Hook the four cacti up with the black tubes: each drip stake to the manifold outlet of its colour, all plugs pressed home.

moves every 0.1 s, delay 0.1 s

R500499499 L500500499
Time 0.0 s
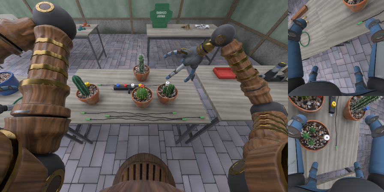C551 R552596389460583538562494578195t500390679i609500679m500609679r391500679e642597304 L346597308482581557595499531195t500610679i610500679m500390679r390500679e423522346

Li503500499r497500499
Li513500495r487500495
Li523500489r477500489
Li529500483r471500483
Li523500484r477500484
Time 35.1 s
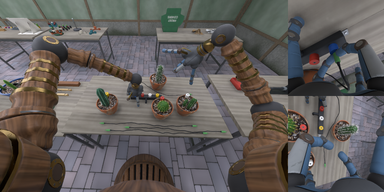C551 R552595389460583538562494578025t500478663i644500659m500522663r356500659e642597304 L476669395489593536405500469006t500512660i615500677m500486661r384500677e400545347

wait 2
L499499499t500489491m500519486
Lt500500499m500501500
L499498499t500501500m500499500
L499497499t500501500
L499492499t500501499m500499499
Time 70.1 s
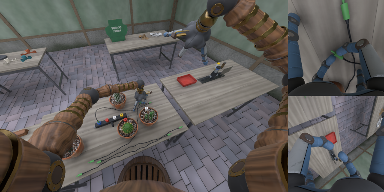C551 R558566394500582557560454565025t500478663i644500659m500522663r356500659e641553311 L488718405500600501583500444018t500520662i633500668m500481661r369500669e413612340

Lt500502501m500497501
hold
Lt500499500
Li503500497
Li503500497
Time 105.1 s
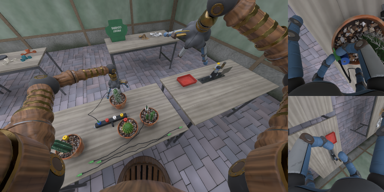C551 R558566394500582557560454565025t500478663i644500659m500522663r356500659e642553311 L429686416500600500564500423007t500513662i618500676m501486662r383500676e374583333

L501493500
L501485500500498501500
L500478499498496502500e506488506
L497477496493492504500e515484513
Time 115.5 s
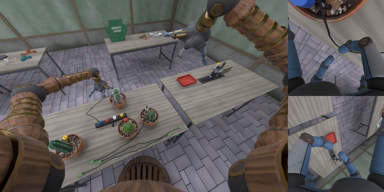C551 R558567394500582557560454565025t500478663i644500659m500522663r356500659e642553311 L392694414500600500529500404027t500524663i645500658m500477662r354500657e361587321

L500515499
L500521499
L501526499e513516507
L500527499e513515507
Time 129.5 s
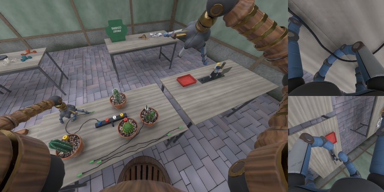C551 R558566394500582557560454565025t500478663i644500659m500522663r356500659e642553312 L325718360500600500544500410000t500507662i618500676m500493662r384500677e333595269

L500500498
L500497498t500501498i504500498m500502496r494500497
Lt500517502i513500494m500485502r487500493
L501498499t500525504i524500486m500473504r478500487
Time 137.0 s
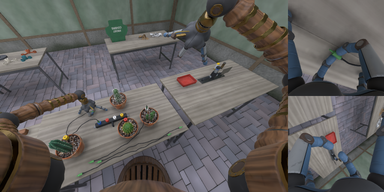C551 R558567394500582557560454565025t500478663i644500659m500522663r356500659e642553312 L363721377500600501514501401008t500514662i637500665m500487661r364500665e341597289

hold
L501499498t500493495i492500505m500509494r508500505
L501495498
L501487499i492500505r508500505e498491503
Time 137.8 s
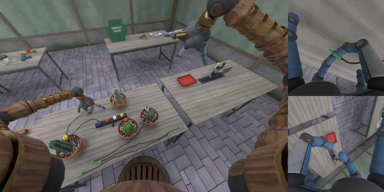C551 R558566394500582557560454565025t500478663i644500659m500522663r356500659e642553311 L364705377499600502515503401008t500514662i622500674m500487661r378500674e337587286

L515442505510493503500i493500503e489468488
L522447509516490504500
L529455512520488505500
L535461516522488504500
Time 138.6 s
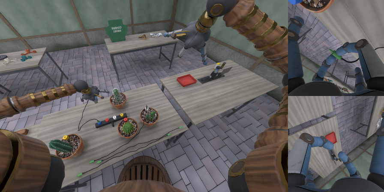C551 R558567394500582557560454565025t500478663i644500659m500522663r356500659e642553312 L390667393485588546540548422008t500514662i616500677m500487661r384500676e334580283

L545464525494495493500e520487548
L541467523485494492500e525482553
L538472519479493491500e533482558
L536478517477492491500e538487557
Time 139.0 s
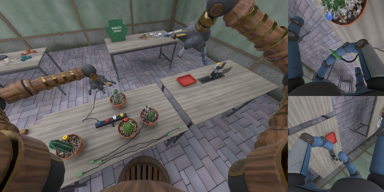C551 R558567394500582557560454565025t500478663i644500659m500522663r356500659e642553311 L408653402492596527552527419008t500514662i616500677m500487661r384500676e344573305

L535484518478491492500e542494554
L534495519484491494500e543501549
L532506520490493497500
L523509515495496499500
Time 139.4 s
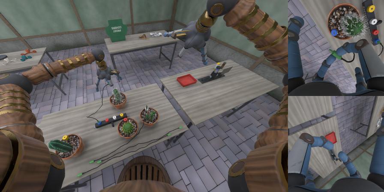C551 R558566394500582557560454565025t500478663i644500659m500522663r356500659e642553311 L423650409500600501564501423008t500514662i616500677m500487661r384500676e361571324

L513506509
L504503503
hold
hold
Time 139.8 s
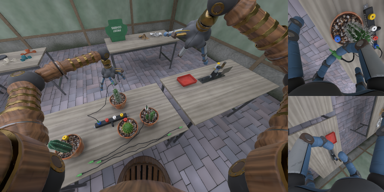C551 R558566393500582557560454565025t500478663i644500659m500522663r356500659e642553311 L426652412500600500565500424008t500514662i616500677m500487661r384500676e365573327

hold
hold
hold
hold
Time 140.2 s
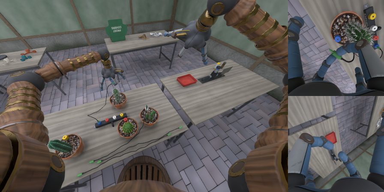C551 R558566394500582557560454565025t500478663i644500659m500522663r356500659e642553311 L426652412500600500565500424008t500514662i616500677m500487661r384500676e365573327

L500499499
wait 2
L504509502
L508520505
L509534505e514517508
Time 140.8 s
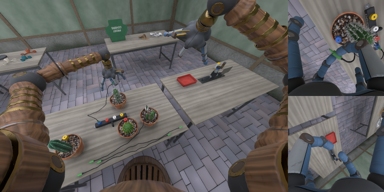C551 R558566394500582557560454565025t500478663i644500659m500522663r356500659e642553311 L428657414500600500564500424008t500514662i616500677m500487661r384500676e367576329

L505543503e513522506
L503545501t500492494m500508495e511524503
L501540499e510524502
L499529499e508518501
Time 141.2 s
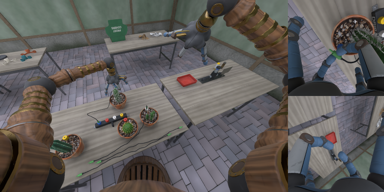C551 R558566393500582557560454565025t500478663i644500659m500522663r356500659e642553311 L429676415500600499565500424008t500514662i616500677m500487662r384500676e371585330

L500519499e506513500
L501513499e506508502
L501510499
L501508499
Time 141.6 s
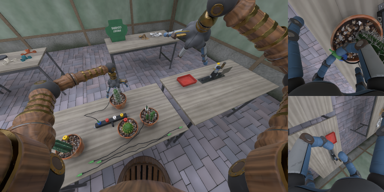C551 R558566394500582557560454565025t500478663i644500659m500522663r356500659e642553311 L429683415500600500565500424008t500514661i616500677m500486662r384500676e372589330

L500508498
L498507497
L497504497t500494497m500511492
hold
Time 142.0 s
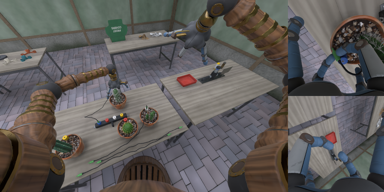C551 R558566394500582557560454565025t500478663i644500659m500522663r356500659e642553311 L429686415500600500565500424008t500513661i616500677m501486662r384500676e372591330

hold
L499499499
hold
hold
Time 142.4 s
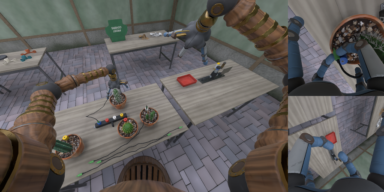C551 R558566394500582557560454565025t500478663i644500659m500522663r356500659e642553311 L429686415500600500565500424008t500513662i616500677m502486662r384500676e372591330

hold
hold
hold
hold
hold
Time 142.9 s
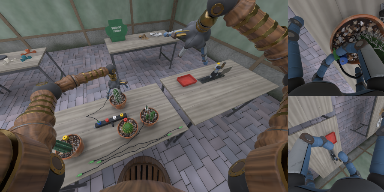C551 R558566393500582557560454565025t500478663i644500659m500522663r356500659e642553311 L429686415500600500565500424008t500513662i616500677m502486662r384500676e372591330

hold
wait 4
Lt500492493i502500500m497515489r498500500
Lt500486488i503500499m497522481r497500499
Lt500484486i501500500m497526477r499500500
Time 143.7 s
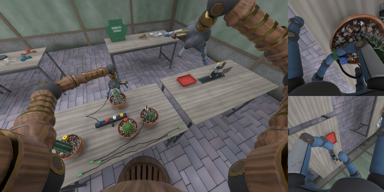C551 R558566393500582557560454565025t500478663i644500659m500522663r356500659e642553311 L429686415500600500565500424007t500513662i618500676m502486662r382500676e372591330

Lt500484486m498526477
Li498500501r502500501
L500496499
L501492499
L501486499500499500500
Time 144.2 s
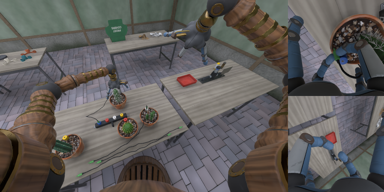C551 R558566393500582557560454565025t500478663i644500659m500522663r356500659e642553311 L429685415500600500565500424007t500513662i616500677m502486662r383500677e372590329

L501480499498497501500
L498478497493492504500e515487514
L496480495488488507500e525485521
L494486495485484509500e535489526
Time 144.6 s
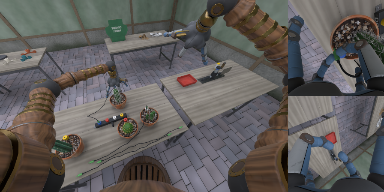C551 R558566394500582557560454565025t500478663i644500659m500522663r356500659e642553311 L428678414496600493571498429007t500513662i616500677m502486662r384500677e376585334

L493494494484482511500
L493498493485483512500
L494502493488486512500
L495504495492491509500
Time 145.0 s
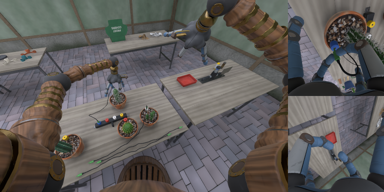C551 R558566393500582557560454565025t500478663i644500659m500522663r356500659e642553311 L425675411486594469587497450007t500513662i616500677m502486662r384500677e390584342

L497503496496495505500
L499501497498498502500
L499500498
hold
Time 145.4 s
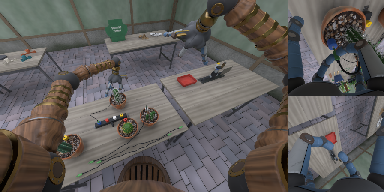C551 R558566393500582557560454565025t500478663i644500659m500522663r356500659e642553311 L424676410482591462590500457007t500513662i616500677m501486662r384500677e395585344

hold
L500501499503500499500
L501502499505500498500
L500502498504500498500
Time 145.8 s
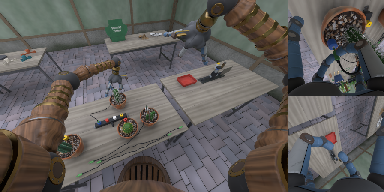C551 R558566393500582557560454565025t500478663i644500659m500522663r356500659e642553311 L424677410483592464590500457007t500513662i616500677m501486662r384500677e392585342

L500502498
L500503499
L500504499
L500503499
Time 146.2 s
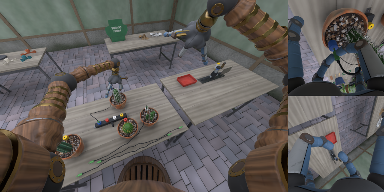C551 R558566393500582557560454565025t500478663i644500659m500522663r356500659e642553311 L424678410484593466590500456007t500513661i616500677m501486662r384500677e391586342

L500503499
L500502499
Lm502527477r501500500
hold
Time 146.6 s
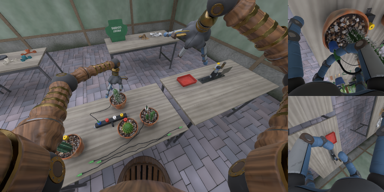C551 R558566394500582557560454565025t500478663i644500659m500522663r356500659e642553311 L424679410484593466590500457007t500513661i616500677m499486662r384500677e391587342

hold
hold
L500503498
L500504498
L500506498
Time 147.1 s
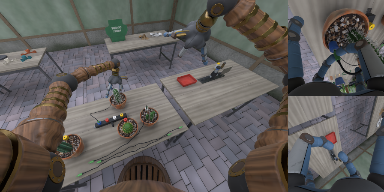C551 R558566394500582557560454565025t500478663i644500659m500522663r356500659e642553311 L424679410484593466590500457007t500513661i616500677m499486662r385500677e391587342

L500507498
L499507498m503527476
L499507498
hold
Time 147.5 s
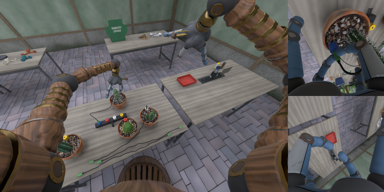C551 R558566394500582557560454565025t500478663i644500659m500522663r356500659e642553311 L424680410484593466590500456007t500513661i616500677m499486662r385500677e392588342

hold
L500503499e506500502
L500501499e506498503
hold
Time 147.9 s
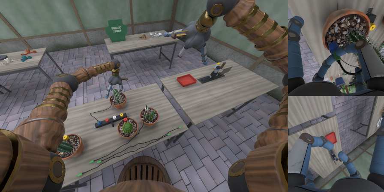C551 R558567394500582557560454565025t500478663i644500659m500522663r356500659e642553312 L424681410484593466590500456007t500513661i616500677m499486662r385500677e392587343

hold
Lt499484487m504527476
hold
Lt499488491m503521483
L500500499t500496497m501508495
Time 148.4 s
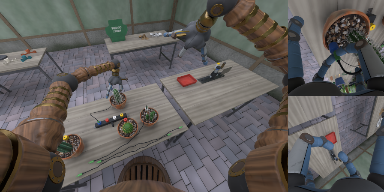C551 R558566394500582557560454565025t500478663i644500659m500522663r356500659e642553311 L424681410484593466590500457007t500513661i616500677m499486662r385500677e392587342

L500499499t500501500m500500501
L500499499t500502500m500499500
L500497498t500502500m500498500
L500493498t500502499m500497499
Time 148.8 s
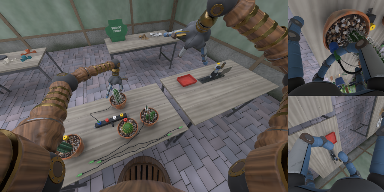C551 R558567393500582557560454565025t500478663i644500659m500522663r356500659e642553311 L424680410484593466590500456012t500516662i616500677m499484663r385500677e392586342

L499488497
L499486497
L499488498t500501501i515500492m501499501r486500493
L500493499i517500491m501499501r483500491
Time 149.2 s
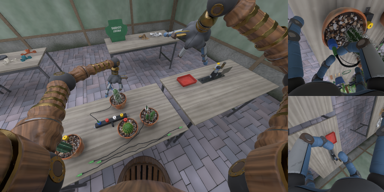C551 R558566393500582557560454565025t500478663i644500659m500522663r356500659e642553311 L424675410484593467590500456015t500517661i619500676m499482662r382500676e390584342

L500497499t500501502i517500490r479500488
Lt500501501i515500489r482500487
Li513500490r487500490
Lt500498500i511500491m500503500r491500492
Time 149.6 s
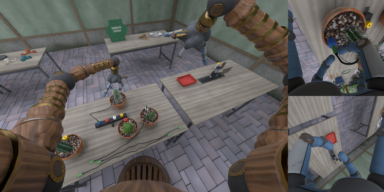C551 R558567393500582557560454565025t500478663i644500659m500522663r356500659e642553311 L424675410484593466590500456017t500518663i640500663m500482663r359500661e390584342

L499499497t500495500m500505500r495500496
hold
Lt500495500m500505500
L500500498t500495500m500505500
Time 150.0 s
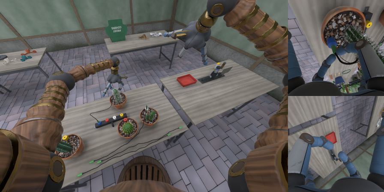C551 R558566393500582557560454565025t500478663i644500659m500522663r356500659e642553311 L424675409484593466590500456007t500513663i646500657m500486663r354500657e389584341

Lt500500499m500501499
Lt500497497i498500502m500506495r503500502
Li496500504r504500504
Lt500495498i495500504m501507496r505500504
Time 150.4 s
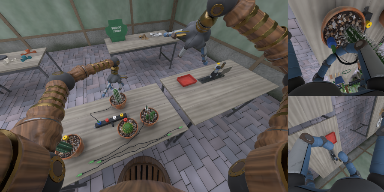C551 R558567394500582557560454565025t500478663i644500659m500522663r356500659e642553311 L424675409484593466590500456007t500513663i645500659m500487663r356500659e389584341

Lt500495497m501508495r504500504
Lt500494497r502500502
Lt500494496i497500503m501510494
hold
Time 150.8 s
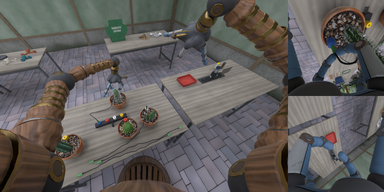C551 R558567394500582557560454565025t500478663i644500659m500522663r356500659e642553311 L424675409484593466590500456007t500513663i641500662m500486663r360500663e389584342

Lt500493495i496500503m501512492r500500499
Li500500499
Lt500492494i501500499m501513491
Lt500491494i498500501m501514490r498500498
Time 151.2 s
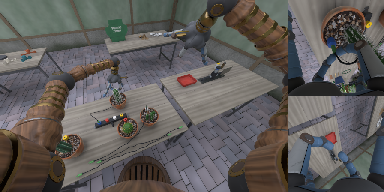C551 R558567394500582557560454565025t500478663i644500659m500522663r356500659e642553311 L424675409484593466590500456007t500513663i638500664m500487664r365500666e389584342

hold
Lt500490493i495500503m501515489
Li497500502m501516488r495500496
hold
Lt500489491i498500502m501518486r496500497
hold
Lt500488491m501519485
hold
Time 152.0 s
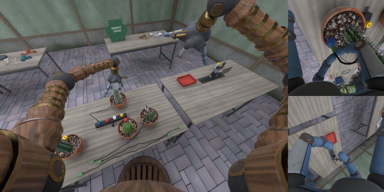C551 R558567394500582557560454565025t500478663i644500659m500522663r356500659e642553311 L424675409484593466590500456006t500513663i632500668m500487664r364500666e389584342

Lt500487490i498500501m501520484r499500499
Lt500487489i498500501m501521483
hold
Lt500486488i498500501m501522481
hold
Lt500485488i498500501m501524480r497500498
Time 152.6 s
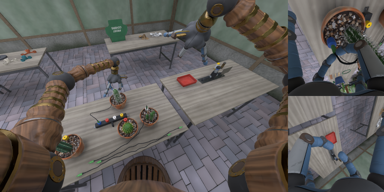C551 R558567394500582557560454565025t500478663i644500659m500522663r356500659e642553311 L424675409484593466590500456006t500513663i629500670m500486664r367500668e389584342

hold
L500501500t500484487i498500501m501525479r498500498
L500502501t500484486m501526477
L499505500
L499507499t500483485i498500501m501527476r498500498
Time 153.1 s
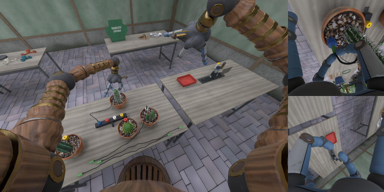C551 R558566394500582557560454565025t500478663i644500659m500522663r356500659e642553311 L424675410484593466590500456006t500513663i627500671m499486664r369500670e390584342

L499511498
L499515498t500482485i498500502m501528475
L498517498
L498518497t500481484i498500501m502529474r495500497
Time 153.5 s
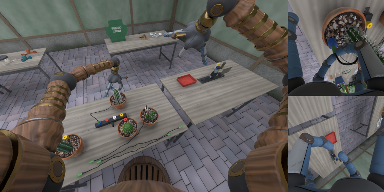C551 R558567394500582557560454565025t500478663i644500659m500522663r356500659e641553312 L424676411484593467590500457007t500513663i626500672m498486663r372500671e391586343

L498515498
L498514499t500480484i498500501m502530473
L498508500
L498503500t500479483i498500501m502531471r499500499e503498502
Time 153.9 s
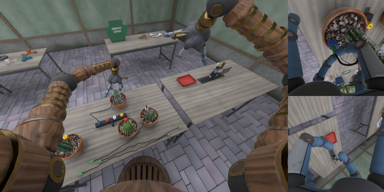C551 R558567395500582557560454565025t500478663i644500659m500522663r356500659e641554313 L424677411484593467590500456007t500513662i623500673m498486663r369500670e391586344

L498502500
Lt500478481i498500501m502532469
hold
Lt500478480i498500501m502533467r497500498
